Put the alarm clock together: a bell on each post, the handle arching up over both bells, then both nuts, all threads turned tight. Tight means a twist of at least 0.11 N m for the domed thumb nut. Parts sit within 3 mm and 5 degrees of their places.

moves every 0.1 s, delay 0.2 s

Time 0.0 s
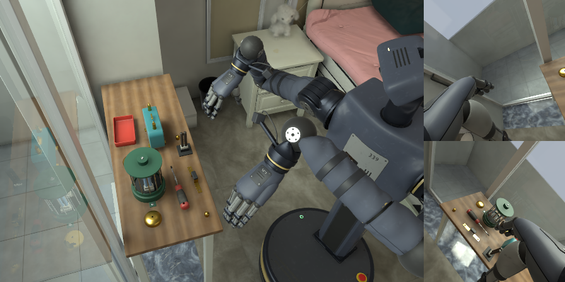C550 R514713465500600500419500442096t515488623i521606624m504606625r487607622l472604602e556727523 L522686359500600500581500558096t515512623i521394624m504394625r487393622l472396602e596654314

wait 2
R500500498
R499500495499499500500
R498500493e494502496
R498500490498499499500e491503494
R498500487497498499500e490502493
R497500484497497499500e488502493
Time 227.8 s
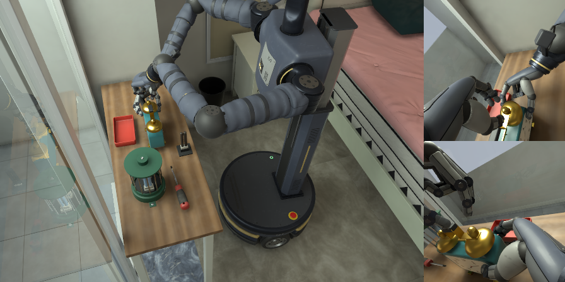C550 R439760509524546415404500473056t516511624i524582625m507582625r490543556l478542551e487699615 L441731505499600501587501451024t515473625i524434625m506434625r490460566l479461559e501683421

R497494509t500492500i500507500m500508500r500498504l501497503 L514463489e510481490
R495489518t500495500m500505501r500499503l500499504 L510473492
R493485523r500499506l500499503 L505486496
R494480524l500501504
R498471519m499500500r500499505l501499504
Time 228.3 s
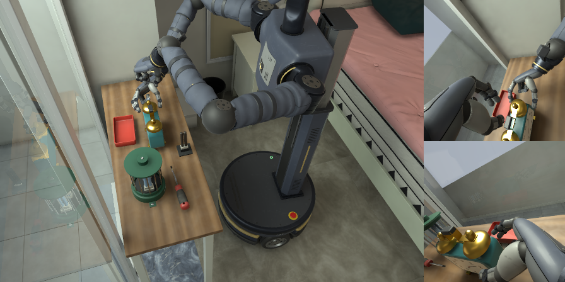C550 R439757513524546415404500473072t515503624i524590625m507590625r490541559l478540554e487694616 L447713500499600501587501451024t515473625i524434625m506434625r490460566l479461559e506671416

R504464512r500500502l501499504e513476515
R508459506r500500502e515475515
R509459504e512471508
R507467502e509475504
R504478501e507485504
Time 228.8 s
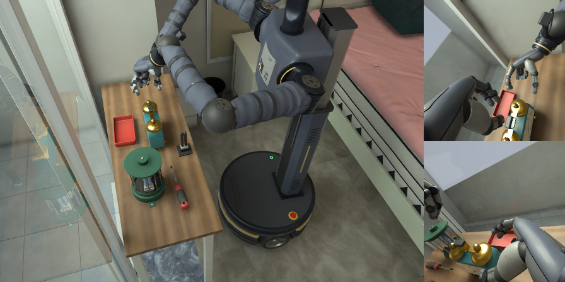C550 R439739522524546415404500473072t515503624i524590625m506590625r490540565l479539559e493680623 L448711500500600500587501451024t515473625i524434625m506434625r490460566l479461559e506671416

R502489500
hold
hold
hold
hold
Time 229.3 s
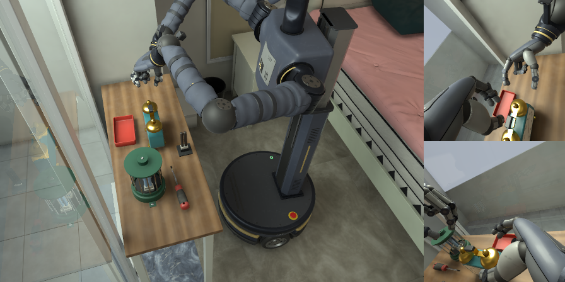C550 R441731522524546415404500473072t515503624i524590625m506590625r490540566l479539559e496673625 L447711500500600500587501451024t515473625i524434625m506434625r490460566l479461559e506671416

hold
hold
hold
hold
hold
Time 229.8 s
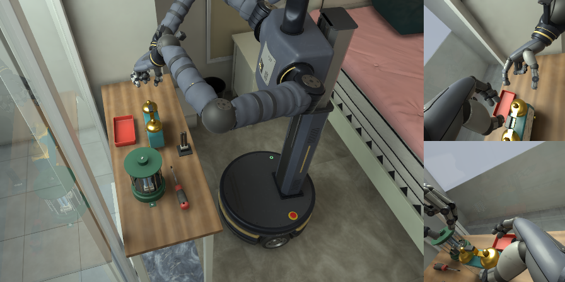C550 R441731522524546415404500473072t515503624i524590625m506590625r490541566l479539559e496673625 L447711500500600500587501451024t515473625i524434625m506434625r490460566l479461559e506671416

hold
hold
hold
hold
hold
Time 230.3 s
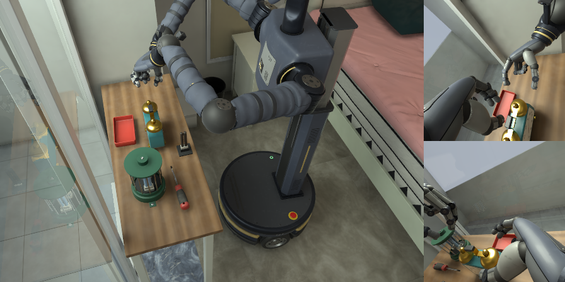C550 R441731522524546415404500473072t515503624i524590625m506590625r490540566l479539559e496673625 L447711500500600500587501451024t515473625i524434625m506434625r490460566l479461559e506671416

done
